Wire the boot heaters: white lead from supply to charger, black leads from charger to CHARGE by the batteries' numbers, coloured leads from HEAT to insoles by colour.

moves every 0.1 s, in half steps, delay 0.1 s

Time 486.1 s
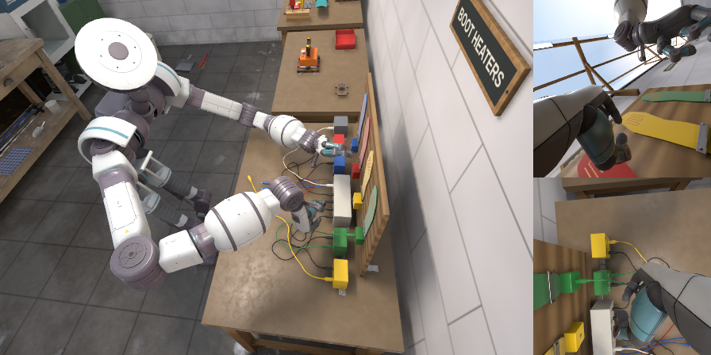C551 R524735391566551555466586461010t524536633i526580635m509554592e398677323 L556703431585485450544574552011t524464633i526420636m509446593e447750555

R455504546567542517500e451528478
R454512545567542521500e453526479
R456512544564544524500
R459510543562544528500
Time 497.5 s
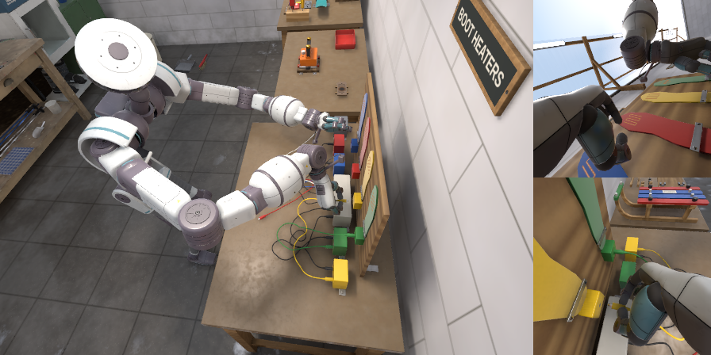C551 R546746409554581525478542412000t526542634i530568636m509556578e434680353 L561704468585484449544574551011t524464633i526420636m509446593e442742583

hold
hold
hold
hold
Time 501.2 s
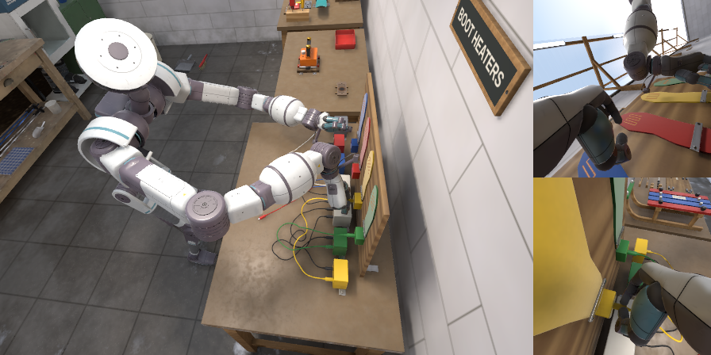C551 R553746409544585529480541411000t524543634i527568637m509556579e438680359 L561704468585484449544574551011t524464633i526420636m509446593e442742583

R499476488t500499500i500501500
R495466487t500499500i500501500
R482458492t500497499i499504499m500499503e489476484
R465458504500496500500t500494500i499508499m500499507e482474477
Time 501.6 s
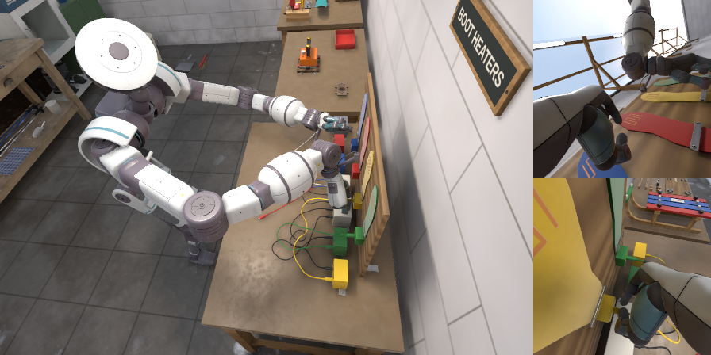C551 R552741407545585529480541411001t524542634i527570637m509556579e437678357 L561704468585484449544574551011t524464633i526420636m509446593e442742583

R443468525498476499500t501491500i499510498m500500507e466480459
R427480542496452498500t500494500m500500508e456486447
R425498545495434498500t501498500m500500507e449496442
R436504541495426498500t500502500i500501500m500499506e449502447
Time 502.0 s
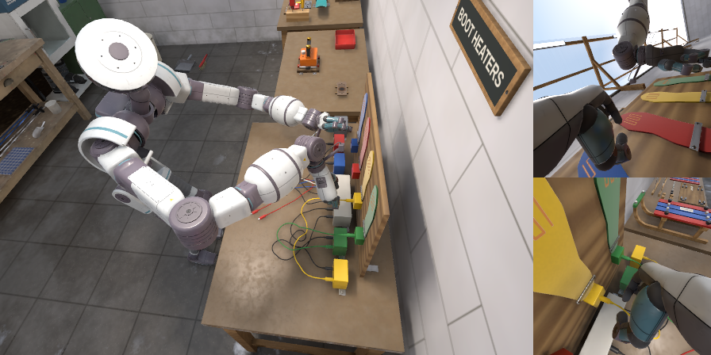C551 R540735413538585536500539408013t524534633i526580635m509555588e431674350 L561704468585485449544574551011t524464633i526420636m509446593e442742583

R445510539497422497500e448506449
R451514537497420497500e452508455
R451518535498420495500e453514457
R455514537499420493500e457514463
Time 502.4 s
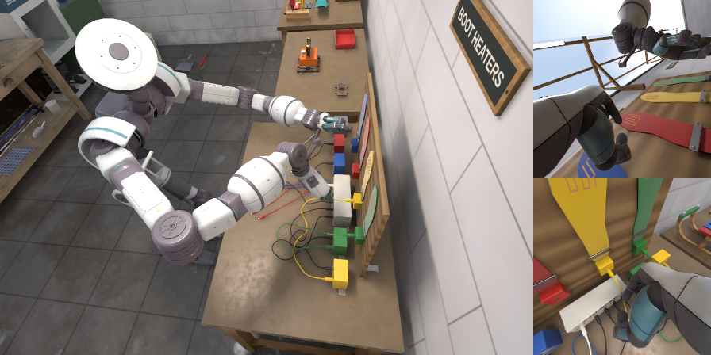C551 R528737421517586548549535420011t524536634i526580635m509554593e422674340 L561704468585485449544574551011t524464633i526420636m509446593e442742583

R456516535501420492500e465516471
R457518538501420492500e469518475
R458522536501420492500e474522480
R460520537503420493500e485522489
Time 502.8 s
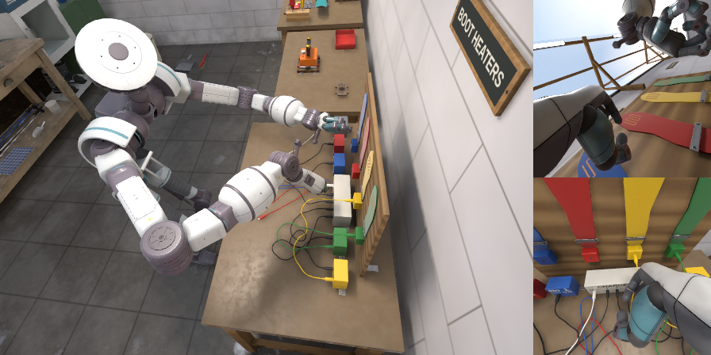C551 R517741429494586550586530459011t524536634i526580635m509554593e415677334 L561704468585485449544574551011t524464633i526420636m509446593e442742583

R460524537505420494500e492526494
R459526539505420494500e503532503
R461524539507422494500e509532509
R460526541507422494500
